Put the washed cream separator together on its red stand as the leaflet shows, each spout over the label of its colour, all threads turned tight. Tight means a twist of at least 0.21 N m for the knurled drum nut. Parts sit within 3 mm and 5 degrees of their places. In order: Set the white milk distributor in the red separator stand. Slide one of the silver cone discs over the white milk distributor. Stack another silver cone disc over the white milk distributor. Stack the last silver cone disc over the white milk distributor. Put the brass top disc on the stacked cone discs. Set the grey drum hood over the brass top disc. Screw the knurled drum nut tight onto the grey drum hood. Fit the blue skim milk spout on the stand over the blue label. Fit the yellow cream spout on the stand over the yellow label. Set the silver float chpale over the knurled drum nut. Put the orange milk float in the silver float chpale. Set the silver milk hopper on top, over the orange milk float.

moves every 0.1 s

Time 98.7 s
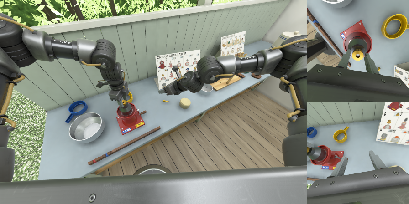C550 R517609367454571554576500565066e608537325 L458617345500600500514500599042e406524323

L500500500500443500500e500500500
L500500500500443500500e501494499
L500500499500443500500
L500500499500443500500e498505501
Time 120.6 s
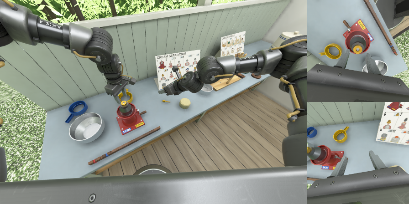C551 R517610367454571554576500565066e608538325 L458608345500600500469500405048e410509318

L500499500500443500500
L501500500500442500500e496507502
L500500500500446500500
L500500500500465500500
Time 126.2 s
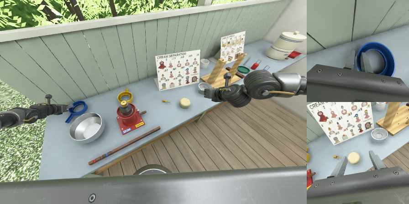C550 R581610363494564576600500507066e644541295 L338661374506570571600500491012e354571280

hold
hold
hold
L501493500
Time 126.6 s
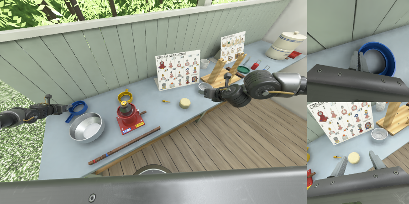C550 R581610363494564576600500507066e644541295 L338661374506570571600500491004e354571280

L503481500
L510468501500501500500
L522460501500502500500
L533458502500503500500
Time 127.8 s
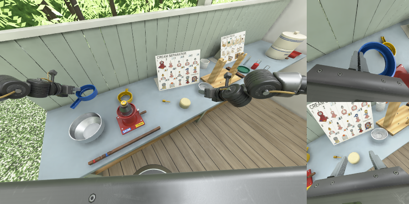C550 R581610363494564576600500507066e644540295 L379617377515571569598500479004e348546273

L544463504500504500500
L545466502500504499500
L548467500500504499500
L549471497500504500500e511480517
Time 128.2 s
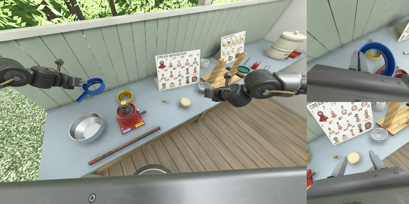C550 R581610363494564576600500507066e644540295 L398603377519570568596500474004e351540278

L551474494500504500500
L551478492499504500500
L552481490499504500500
L553485488500505499500
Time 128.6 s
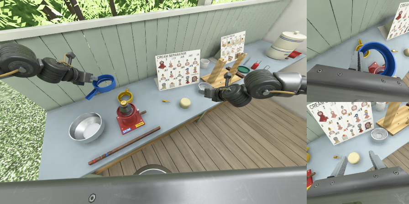C550 R581610363494564576600500507066e644541295 L420594373522571567595500468004e357532286

L554489485500505499500e520484523
L553493483500504500500e523483525
L554495481500504500500e527483527
L553498480500504499500e531485528
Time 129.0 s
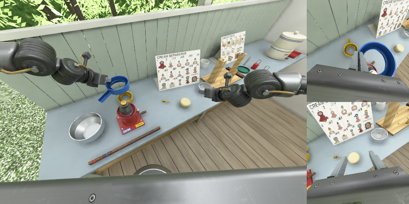C550 R581610363494564576600500507066e644541295 L442591366527570566593500462004e366525297

L552499480499504499500
L552500479499504500500
L554500479500504500500
L554499479500504500500e551481528
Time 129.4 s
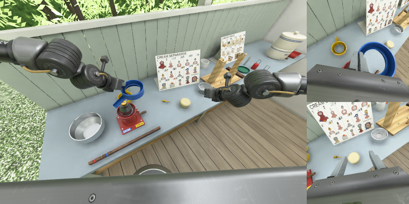C550 R581610363494564576600500507066e644541295 L464592358530570564591500458004e383519309

L553499479500504500500e555480525
L552499480500504500500e559480521
L552500479500504499500e562481517
L553500479499504499500e564484513
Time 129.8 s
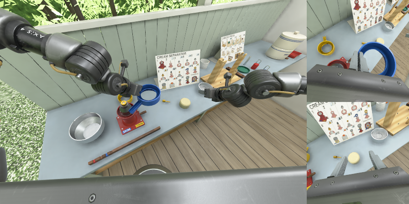C550 R581610363494564576600500507066e644541295 L486592349534570562588500453004e408510318

L552499479500504500500
L548499481500504500500
L538499485500503500500
L525499490
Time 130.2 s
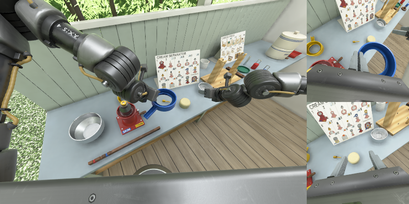C550 R581610363494564576600500507066e643541295 L504591342536571561586500448004e431506321

L511499495500501499500
hold
hold
hold
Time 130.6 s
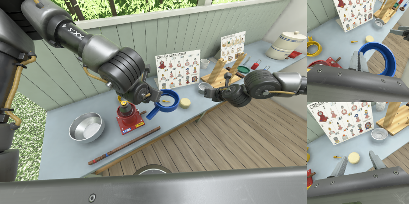C550 R581610363494564576600500507066e644541295 L505591341537570560585500448004e435506321

hold
B500500501
B500500509
L499500500 B500500523
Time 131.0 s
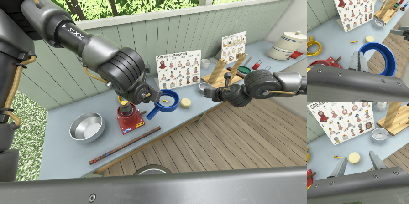C550 R581610363494564576600500508066e644541294 L505591341537571561585500448004e435506321

L498500500 B500500540
R497499501 B500500553
L497500500 B500500564
B500500571
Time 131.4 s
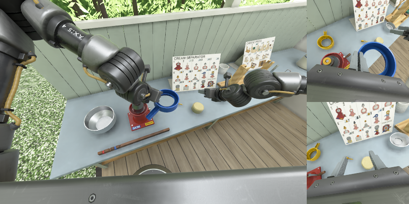C551 R581610363494564576600500508066e645541291 L505592341537570560585500448004e437506322

R499500500 L498499499500499500500 B500500573
B500500573
L500499499 B500500567
B500500557
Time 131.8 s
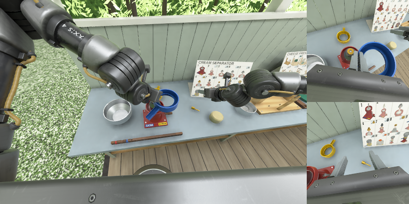C550 R581610364494564576600500507066e645541292 L505591341536570561586500449004e437505322

B500500544
B500500528
R502500498 L502499499 B500500512
R503500498 L503499499500501500500
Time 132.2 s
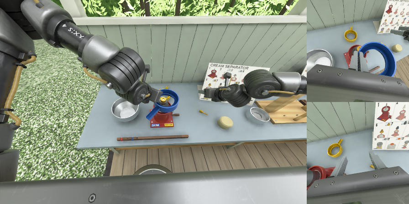C550 R581610363494564576600500507066e644541295 L505591341537570561586500449004e435505320

hold
hold
hold
R499499500 L499500500
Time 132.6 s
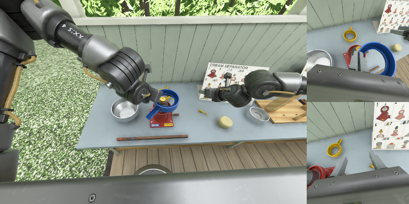C550 R581610363494564576600500507066e644541294 L505591341537571561585500448004e434506321

hold
hold
hold
hold
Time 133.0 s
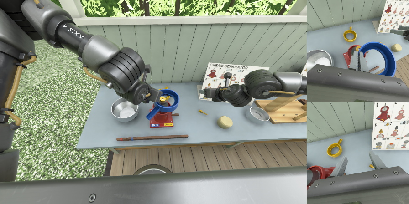C550 R581610363494564576600500508066e644541295 L505592341537571561585500448004e434506321

hold
L499504507
L498509516
L497516527500499500500
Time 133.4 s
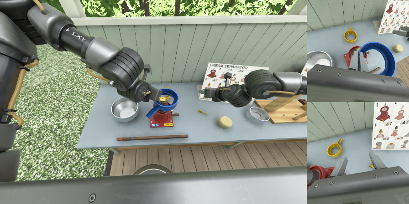C550 R581610363494564576600500507066e644541295 L505594346537571561585500448004e432509322

L497519533501499501500
L496521535
L497522532501499501500e489526508
L498523522
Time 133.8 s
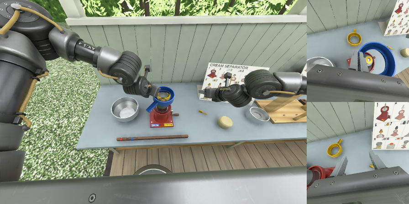C551 R581610363494564576600500507066e644541294 L504603360534571562586502450004e427521326

L500525510501500501500
L500526502501500501500
L500527500502500502500
L500527500
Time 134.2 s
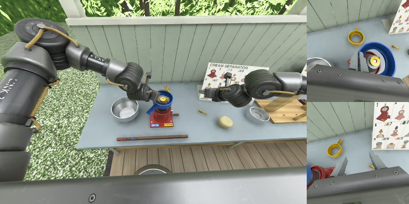C550 R581610363494564576600500507066e644541295 L504614361533570563586506450004e428530329

L500526499501500502500
L499524499
L500521499501500501500e506513502
L500514499e504510502
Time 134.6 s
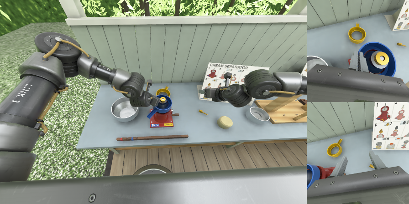C550 R581610363494564576600500507066e644541294 L504624361531570564586508450004e430538330

L500508499
L500505499499500499500
L500505500499500498500
L499506500498500497500
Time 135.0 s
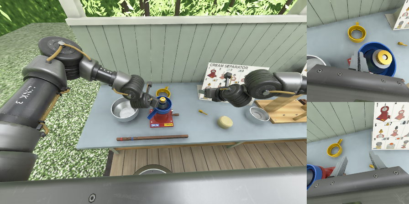C550 R581610363494564576600500508066e644541295 L504627361532570564586506450004e430541331

L499506500497500496500
hold
L500501500
hold
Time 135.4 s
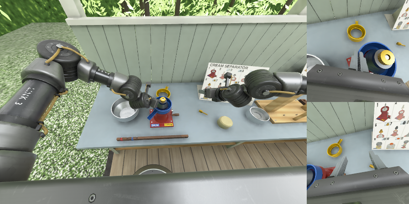C550 R581610363494564576600500507066e644541295 L504628361534571562586502450004e427543331

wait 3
L500501500
hold
hold
L500501500500500500513
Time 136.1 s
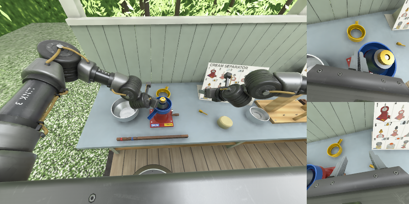C550 R581610363494564576600500507066e644541295 L504628361534570562586503450004e427543331

hold
hold
hold
L499496499
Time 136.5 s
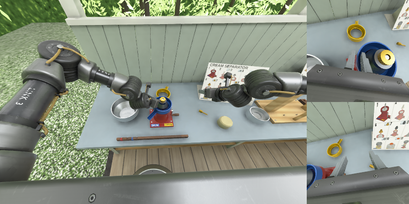C550 R581610363494564576600500507066e644541295 L504628361534570562586503450017e427543330

L499490498
L498480497
L497470496
L498462496e498466495
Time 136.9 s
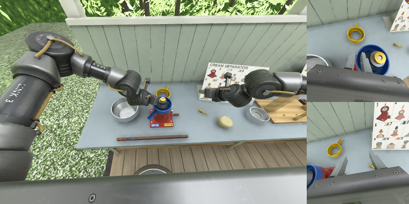C550 R581610363494564576600500508066e644541294 L503619360534570562586502450017e426537330

L499461497e500465494
L499466498500500500500e500470494
L499475499e498476494
L500485500e499485496
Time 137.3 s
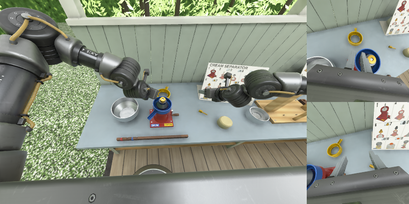C550 R581610363494564576600500507066e644541295 L503606359535570562586502449017e426525328

L500493501
hold
hold
hold
B500500496
